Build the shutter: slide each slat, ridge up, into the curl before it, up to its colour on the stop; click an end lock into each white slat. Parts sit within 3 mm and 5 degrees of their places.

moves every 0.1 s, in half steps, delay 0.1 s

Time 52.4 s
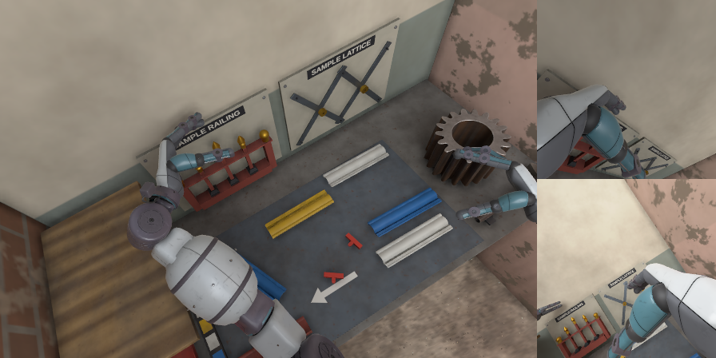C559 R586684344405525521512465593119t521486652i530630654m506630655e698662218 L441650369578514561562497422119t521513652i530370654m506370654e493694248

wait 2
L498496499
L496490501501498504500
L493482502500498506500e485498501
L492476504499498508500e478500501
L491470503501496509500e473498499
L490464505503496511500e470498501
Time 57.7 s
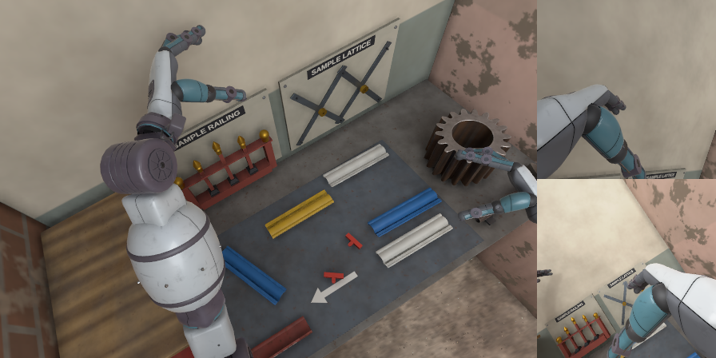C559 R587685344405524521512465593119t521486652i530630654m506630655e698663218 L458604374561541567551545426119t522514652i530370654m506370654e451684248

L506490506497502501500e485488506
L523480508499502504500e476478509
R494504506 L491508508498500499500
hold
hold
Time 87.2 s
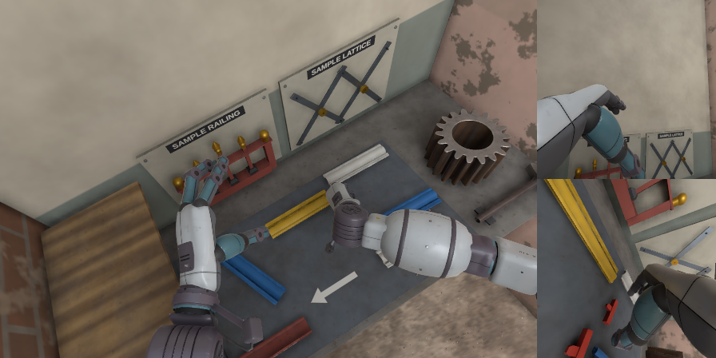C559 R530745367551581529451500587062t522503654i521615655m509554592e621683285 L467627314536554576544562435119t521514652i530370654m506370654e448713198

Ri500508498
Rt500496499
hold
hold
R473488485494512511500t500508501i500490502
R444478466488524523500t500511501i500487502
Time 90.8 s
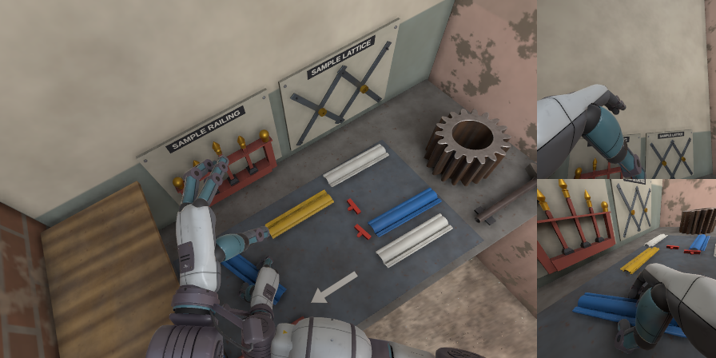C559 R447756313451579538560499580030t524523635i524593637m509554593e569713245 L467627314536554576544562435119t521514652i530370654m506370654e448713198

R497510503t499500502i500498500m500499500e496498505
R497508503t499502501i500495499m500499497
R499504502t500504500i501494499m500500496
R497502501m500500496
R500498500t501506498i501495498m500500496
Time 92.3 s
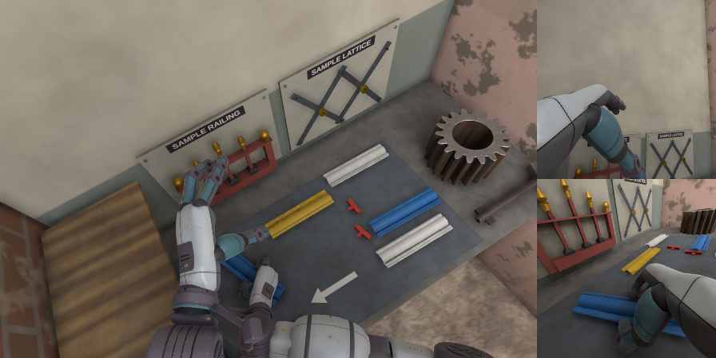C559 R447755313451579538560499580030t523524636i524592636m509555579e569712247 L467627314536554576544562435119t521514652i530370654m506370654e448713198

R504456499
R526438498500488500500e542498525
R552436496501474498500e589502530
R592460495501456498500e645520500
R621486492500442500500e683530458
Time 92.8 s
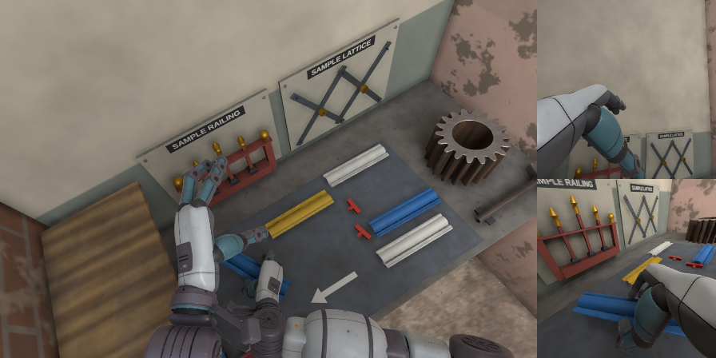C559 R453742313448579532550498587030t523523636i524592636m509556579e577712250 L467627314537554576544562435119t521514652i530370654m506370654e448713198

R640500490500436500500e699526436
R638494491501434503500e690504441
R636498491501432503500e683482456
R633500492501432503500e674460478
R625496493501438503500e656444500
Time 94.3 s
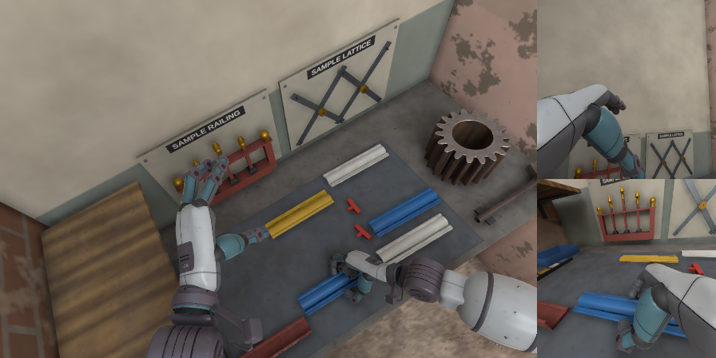C559 R513756305445579472451497587030t524524636i524593637m509556579e657697245 L467627314536554576544562435119t521514652i530370654m506370654e448713198

hold
hold
R495500496500498500500
R489500494
R484500492
R482500490
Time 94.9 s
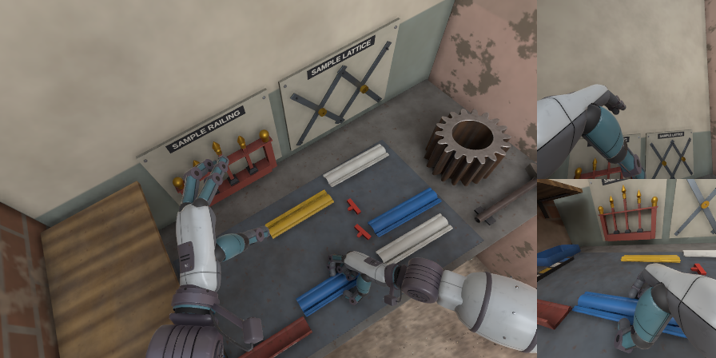C559 R512756305445579472450497587030t524524636i524593637m509556579e656698245 L467627314536554576544562435119t521514652i530370654m506370654e448713198

R479500487
R477500486
R484502490
hold
hold
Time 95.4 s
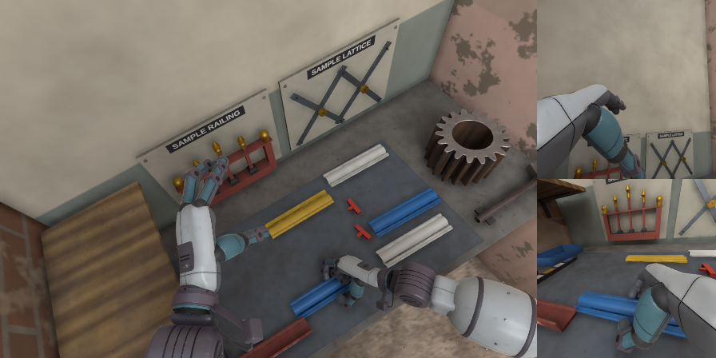C559 R507756302445579472450497587030t524524636i524593636m509556579e652701243 L467627314536554576544562435119t521514652i530370654m506370654e448713198

hold
R482500490
R463500477
R446500467
R443500468
R445500469
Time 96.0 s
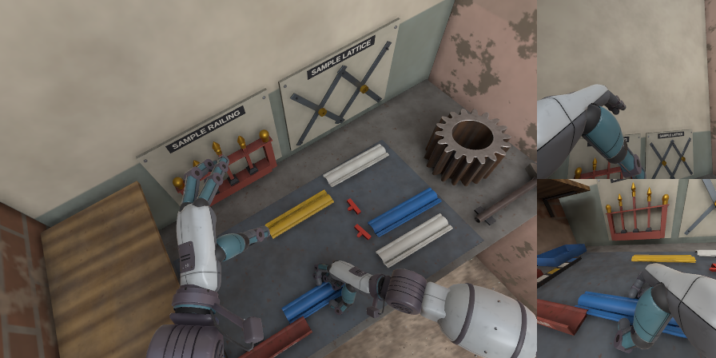C559 R500757297445579471450497587030t525524636i524593636m509556579e648705241 L467627314536554576544562435119t521514652i530370654m506370654e448713198

R456500475t500504499i501496499
R475498485t500501500i500499500
R491494495t500500501i500500501
R498490499t500499502i500501502
R499488502t499499502i499501502
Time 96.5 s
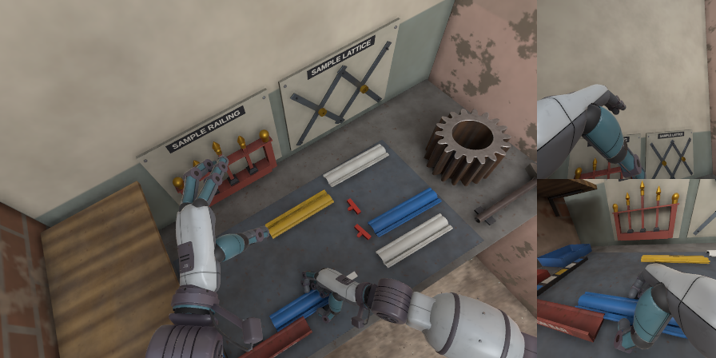C559 R492756293446579472450497587031t524523636i524593637m509556579e640710238 L467627314536554576544562435119t521514652i530370654m506370654e448713198

R499486502t498497504i499503504m500499502
R506480502500498500500t498494509i498504508m500499507
R529470508496496499500t498493510i498505510m500498509
R559462520491492497500t497496507i499504507m500499509
R594472534485488495500t499498503m500500507
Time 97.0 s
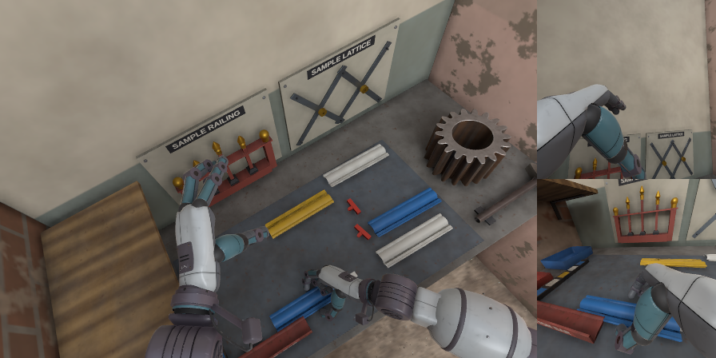C559 R496750294446579469449499586040t522516647i522600648m509553587e642708240 L467627314537554576544562435119t521514652i530370654m506370654e448713198

R619488542482486492500t499500501i500501501
R632498546480484491500t501500500
R625502542482484492500t501499500m500501501
R580514525485488493500
R525526500491492495500e505484516
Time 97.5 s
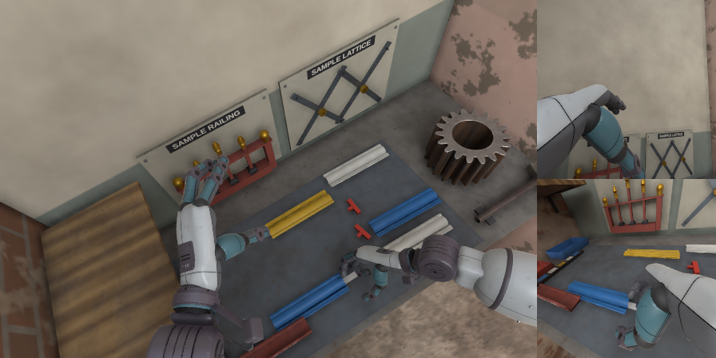C559 R526748303456576453440514578043t522515649i522601650m509554592e664686253 L467627314536554576544562435119t521514652i530370654m506370654e448713198

R472522476
R442508466
R420502454
R410502447
R405500445
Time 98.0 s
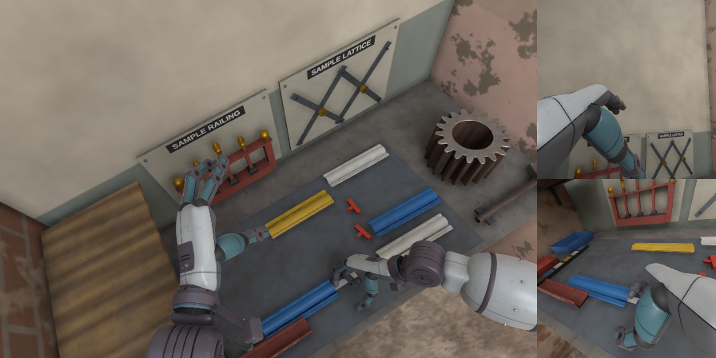C559 R515751296458575449438517576043t522514649i521601650m509555593e659689255 L467627314536554576544562435119t521514652i530370654m506370654e448713198

R406500446
R415500451
R430500458
R449500470
R467500480500500500500
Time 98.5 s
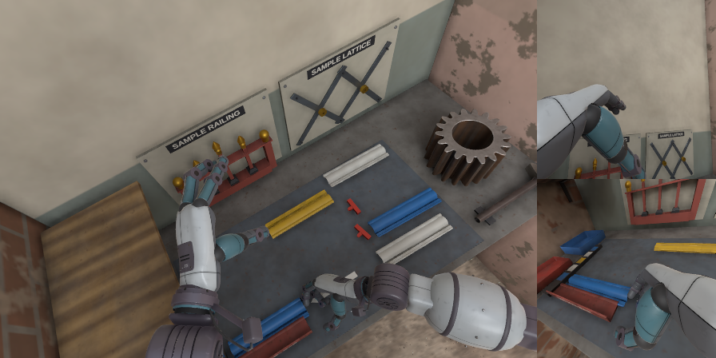C559 R494752283459576449438517576043t522514649i521601650m509555593e643701253 L467627314536554576544562435119t521514652i530370654m506370654e448713198

R482500490
hold
hold
hold
R506496502
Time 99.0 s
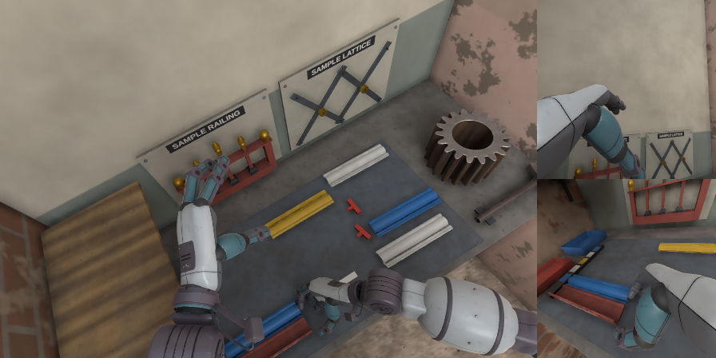C559 R491752282459576450439518577043t522514649i521601650m509555593e639704252 L467627314536554576544562435119t521514652i530370654m506370654e448713198

R518486510
R530462518e531472521
R542440527502500501500
R568452544504504501500
R595480561506506502500
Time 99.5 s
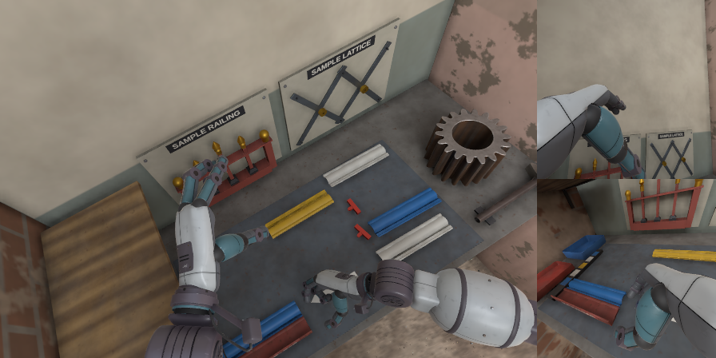C559 R498743286458576451439516577043t522514649i522601650m509555593e644699254 L467626314536554576544562435119t521514652i530370654m506370654e448713198

R612498573508506503500
R616500575508506503500
R614502574506508502500
R612500573506508502500
R612498573508508501500e569434496
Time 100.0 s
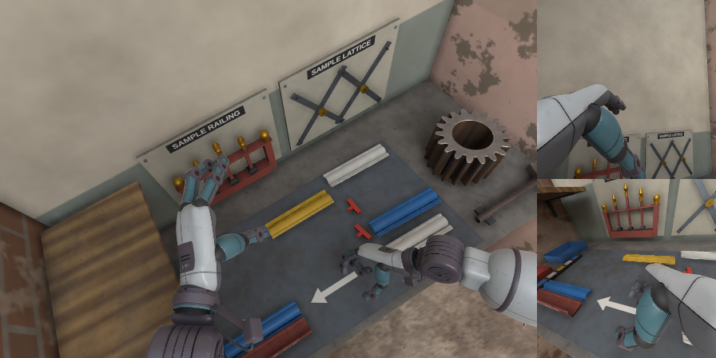C559 R526742305454578458443510582043t522514649i522601650m509555593e666685253 L467627314537554576544562435119t521514652i530370654m506370654e448713198

R612500573508508501500e563434496
R612500573508508501500
R612500573508508501500
R611500571508508501500
R607502570508506501500
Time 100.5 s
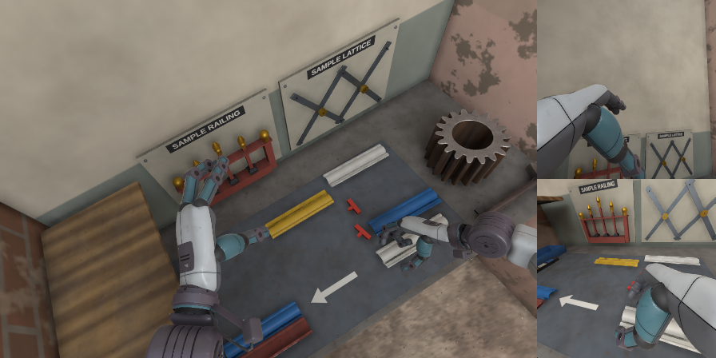C559 R556742324451581468449504586043t522514649i522601650m509555593e681669251 L467627314537554576544562435119t521514652i530370654m506370654e448713198

R597510564506506500500
R580522552504506499500
R551540532
R523548514502502501500
R505534504
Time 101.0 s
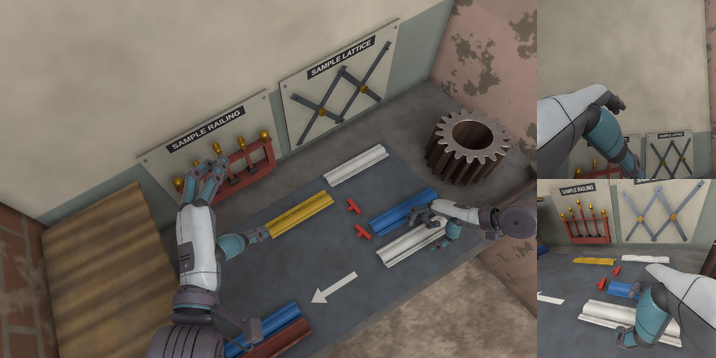C559 R576747337449582473453500588043t522514649i522601650m509555593e686664248 L467627314536554576544562435119t521514652i530370654m506370654e448713198

hold
hold
hold
R500508500
R499516502
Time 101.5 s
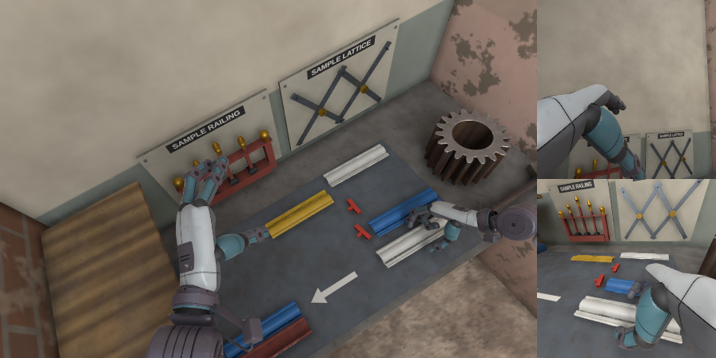C559 R576750337449582474453499588043t522514649i522601650m509555593e685667247 L467627314536554576544562435119t521514652i530370654m506370654e448713198

R500520500
R500520500t500502497i500498497
R496516499t501506490i501495491
R494514498t502508485i503493487
R494516498t502509488i503492489
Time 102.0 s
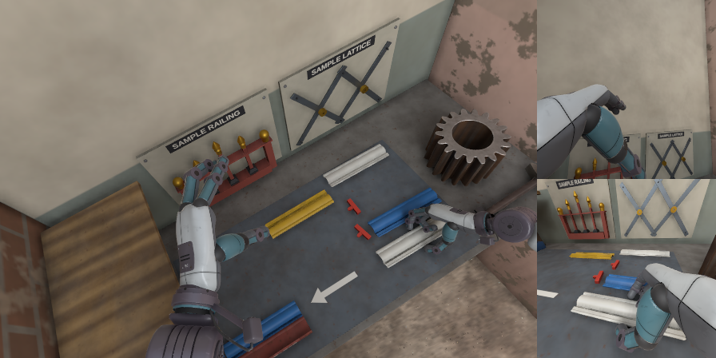C559 R575755337449582474453499588036t523519642i523596643m509555593e683670247 L467627314536554576544562435119t521514652i530370654m506370654e448713198

R495518496t501510494i502491495
R495512496t500506500i500498500
Rt499500502i500498500
R497504497t499502501i500496499m500500497
R499500497t500504500i501494499m500500496
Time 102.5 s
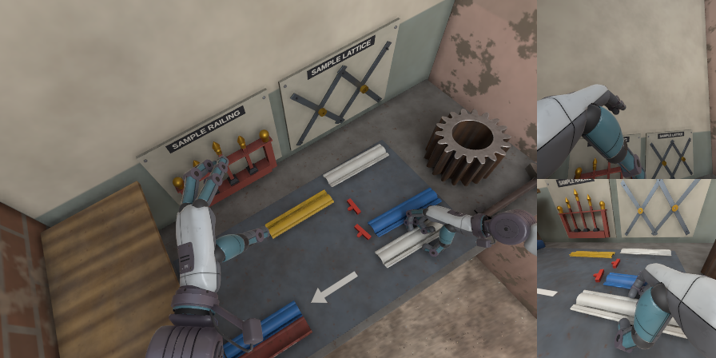C559 R574757337449582474453499588029t524524636i525593636m509555592e682671247 L467627314536554576544562435119t521514652i530370654m506370654e448713198

R498498499t500502500i500497500m500500496
R500496500t500503500i500497500m500500496
R500494500t500504499i500496499m500500496e504490506
R500494500t500505498m500500496
R499492502i501495498m500500496
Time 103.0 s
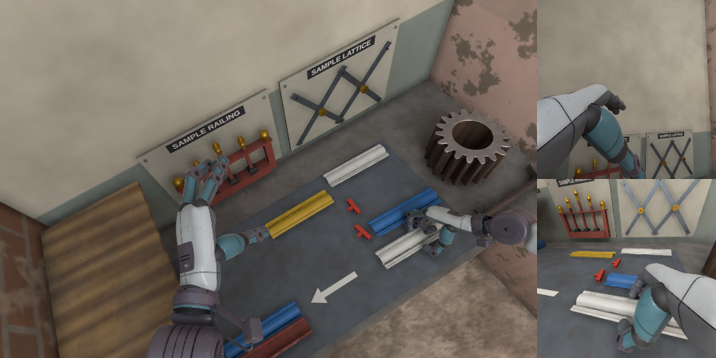C559 R574756337449582474453499588030t523524637i524592637m509555585e682670247 L467627314536554576544562435119t521514652i530370654m506370654e448713198

R500492500m500500496
Rm500500496
Rm500501497
hold
hold
R500478500
